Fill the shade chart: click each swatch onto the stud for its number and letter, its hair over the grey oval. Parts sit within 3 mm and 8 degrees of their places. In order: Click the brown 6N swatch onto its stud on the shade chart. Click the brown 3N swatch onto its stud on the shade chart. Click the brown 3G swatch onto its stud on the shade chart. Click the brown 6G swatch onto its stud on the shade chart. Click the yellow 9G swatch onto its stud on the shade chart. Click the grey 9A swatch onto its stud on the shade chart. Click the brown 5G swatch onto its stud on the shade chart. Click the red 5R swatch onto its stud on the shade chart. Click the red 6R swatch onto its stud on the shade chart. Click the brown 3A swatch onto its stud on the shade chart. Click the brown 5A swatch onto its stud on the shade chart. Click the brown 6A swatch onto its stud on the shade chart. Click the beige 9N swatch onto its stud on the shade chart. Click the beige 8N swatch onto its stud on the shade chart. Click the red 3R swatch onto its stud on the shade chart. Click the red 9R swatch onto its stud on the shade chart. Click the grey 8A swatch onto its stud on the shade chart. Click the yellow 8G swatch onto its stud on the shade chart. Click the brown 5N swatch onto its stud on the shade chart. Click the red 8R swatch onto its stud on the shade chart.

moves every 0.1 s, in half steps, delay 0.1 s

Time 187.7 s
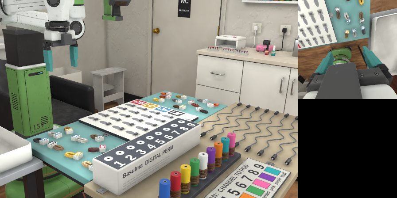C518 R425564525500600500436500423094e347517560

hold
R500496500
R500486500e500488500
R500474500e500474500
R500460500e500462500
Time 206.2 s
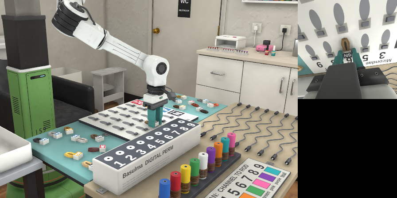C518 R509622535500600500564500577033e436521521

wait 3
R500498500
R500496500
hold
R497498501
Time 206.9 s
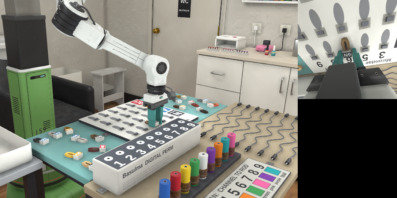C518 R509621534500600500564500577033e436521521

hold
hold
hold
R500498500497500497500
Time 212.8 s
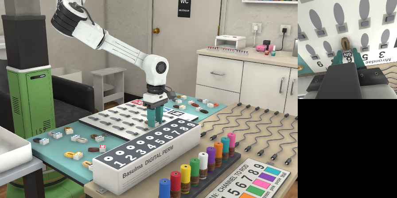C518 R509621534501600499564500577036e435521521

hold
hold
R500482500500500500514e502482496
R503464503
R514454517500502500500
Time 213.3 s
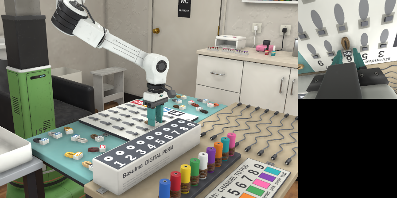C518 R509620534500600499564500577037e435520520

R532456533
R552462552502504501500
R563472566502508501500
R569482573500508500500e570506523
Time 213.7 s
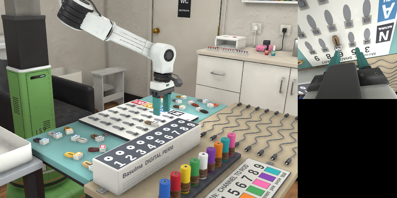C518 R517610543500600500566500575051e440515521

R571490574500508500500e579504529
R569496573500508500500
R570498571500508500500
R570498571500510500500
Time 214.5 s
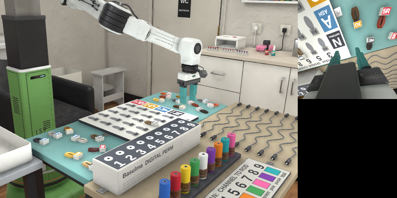C518 R545609571500600500574500567051e472520537

R566528569500508500500e565526573
R555536556501506498500e552528566
R541538541501504498500
R522530520
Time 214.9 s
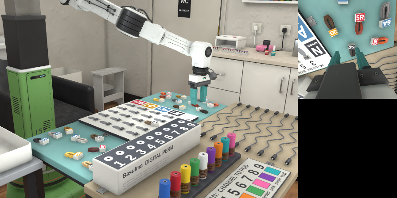C518 R559616586500600500578500562051e485525552

R508520508
R500510500
hold
hold
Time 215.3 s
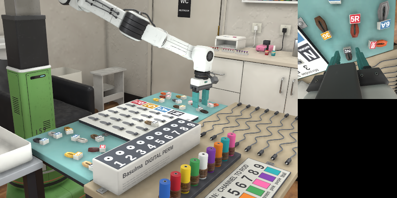C518 R561619588500600500578500562051e488528556

R500498500
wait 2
R499516502500500500460
R499530502500498500460
R497528501500498500460
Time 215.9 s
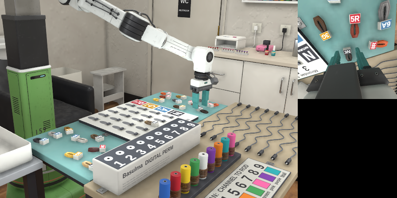C518 R561620588500600500578500562051e488529557

R500512500
R500504500498500499460
R499500502500500500460
hold
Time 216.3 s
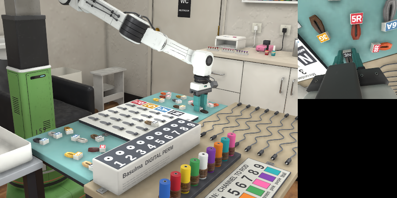C518 R561624588500600500578500563026e488531558

hold
hold
R500500500
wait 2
R500478500
R498456499500502500500
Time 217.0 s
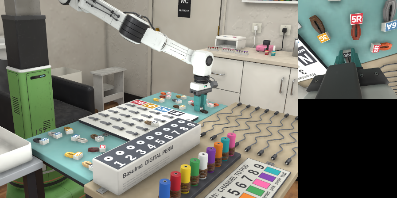C518 R561624588500600500578500563025e488531558

R492444492500514500500e495466472
R484446487500528500500
R476456479499550502500
R471466472499570502500
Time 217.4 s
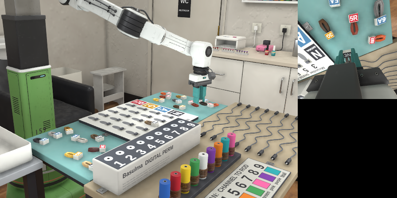C518 R559613586501600500586500551025e486526553

R468478469500580500500e465502464
R468486469500582500500e463504465
R467496471500584500500e463508469
R467500471500584500500
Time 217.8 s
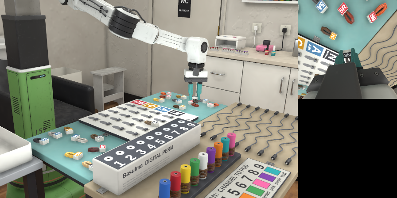C518 R553609580500600500600500496025e479526545

R465500470502584501500
R467500471502582501500
R467500471500582500500e459520478
R467500471500584500500e460520481
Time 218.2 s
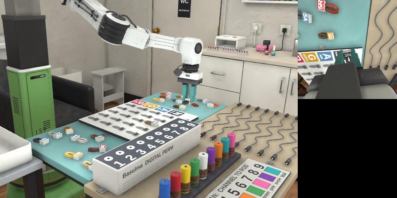C518 R546609574500600500580500440025e470530539

R468500469500584500500e457524484
R469498470500584500500e458526486
R467498471500584500500e457526488
R467500471500584500500e456528490
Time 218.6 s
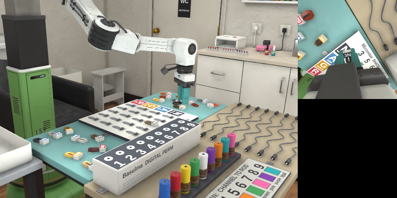C518 R539609567500600500531500405025e461535536

R467504471500582500500e455532494
R468510469500582500500e455536498
R468516469500582500500e455538503
R469522471500578500500e458538506
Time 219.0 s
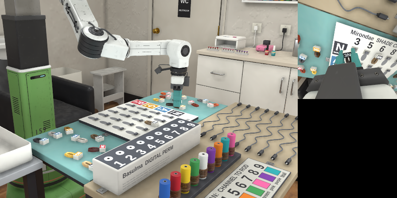C518 R532610561500600500472500404025e452541534

R473528477500560500500
R481530483500540500500
R489526491500520500500
R497518497500508500500
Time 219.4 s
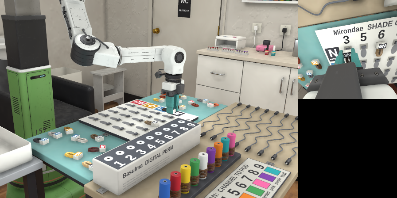C518 R527616556500600500437500422025e444549536

R500508500
R500502500
hold
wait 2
R500506500
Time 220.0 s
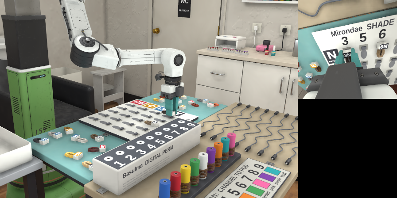C518 R527618556500600500436500423025e443550537

R500512500
R502512501
R502508501
hold
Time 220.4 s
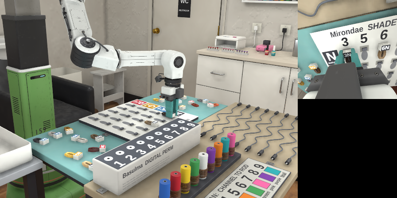C518 R527620556500600500436500423025e444551537

R499502502
R497502501
R497504501
R498510499
R500516500
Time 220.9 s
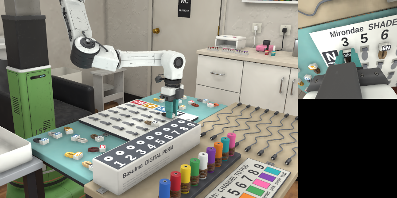C518 R527621556500600500436500423025e443551538

R500518500
R500522500
hold
hold
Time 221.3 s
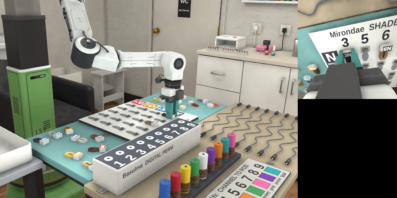C518 R527622556500600500436500423025e444552538

R500510500
R498500499
R498498499
Re502492496
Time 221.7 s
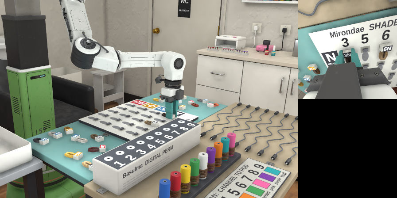C518 R527622556500600500436500423025e444552538

hold
hold
hold
R500496500500500500512
hold
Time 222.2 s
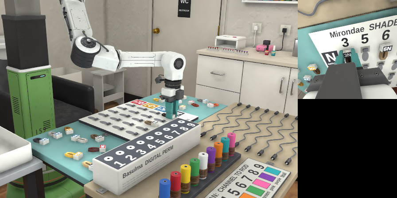C518 R527622556500600500436500423025e444551538

hold
R498496499498500499500
hold
R500500500
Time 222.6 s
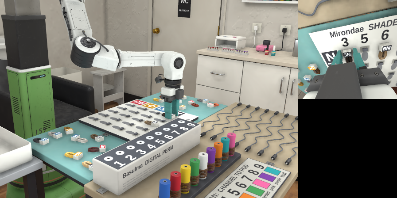C518 R527621556500600500436500423037e444551538

hold
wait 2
R499484502500500500514
R500468504
R509458519
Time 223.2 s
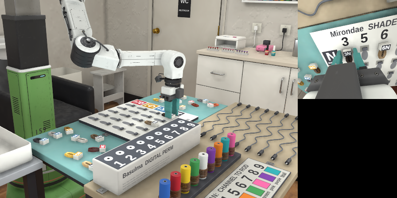C518 R527619556500600500436500423037e444551537

R517458538
R526464561
R533474575500502500500e550496519
R536488585e556500526
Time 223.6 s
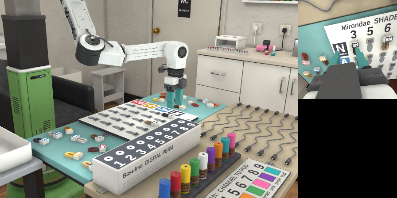C518 R530612563500600499436500423051e448549538

R536500585e556504532
R536514585
R535524582
R528532566
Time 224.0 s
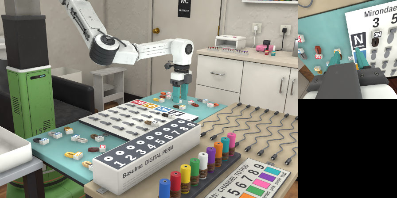C518 R539612583500600499436499423051e460550545

R521534548500502500500
R511528524
R504520510
R499510502
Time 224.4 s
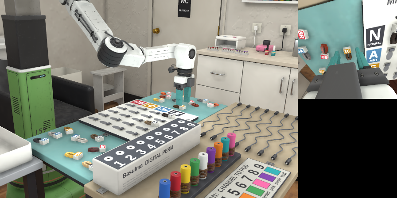C518 R542619592499600499435499424051e467553553

hold
hold
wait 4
R498498499
hold
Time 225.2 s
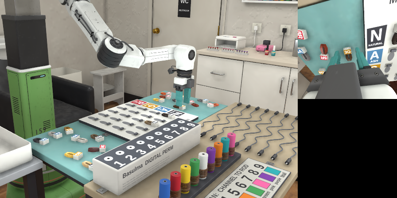C518 R542619592500600499435499424051e466554553

hold
hold
R500516500500500500460e500500500
R500530500501500498460e498504504
R500526500501498498460
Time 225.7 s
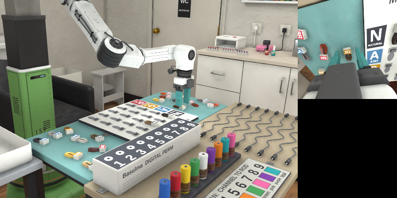C518 R542620592500600499435499424051e466554553

R497514501500498500460
R500504500500500500460
hold
R500500500
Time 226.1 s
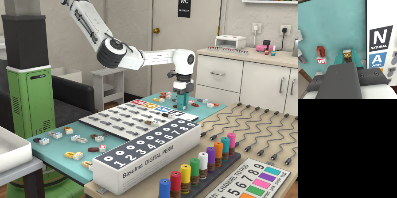C518 R542624592500600500436500424025e466555554

hold
hold
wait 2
R498478499
R494458498
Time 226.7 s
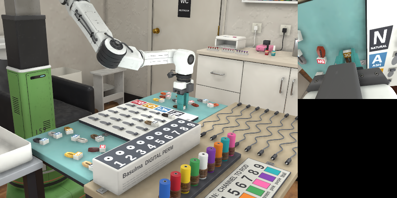C518 R542624592500600500435500424025e466555554

R477444492
R455446488
R429456478e443498456
R410468472e424502453
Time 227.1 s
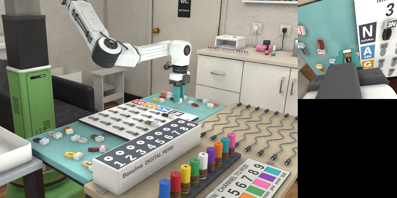C518 R536613590501600500435500424025e462553549

R400482470e411508458
R398496470501498503500e406510466
R398512470e401510473
R403522472e402508480
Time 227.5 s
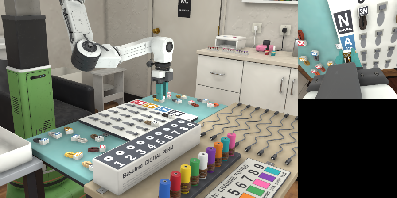C518 R515610584501600500436500423025e444555540

R421528477e417506486
R442530484
R467526490
R488518497
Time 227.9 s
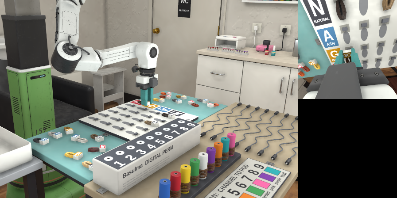C518 R501615579500600500436500423025e426556537

R498510499
hold
hold
hold
R500506500
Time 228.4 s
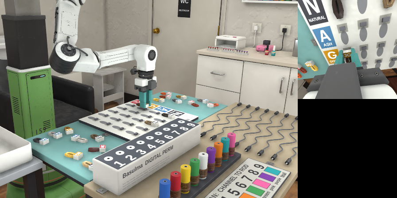C518 R499618579500600500436500423025e424557537

R500512500
R502512501
R503506499
R502504501
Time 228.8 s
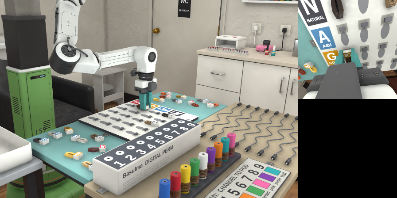C518 R499620579500600500436500423025e424557538

R499502502
hold
R498504499
R498510499
R500518500
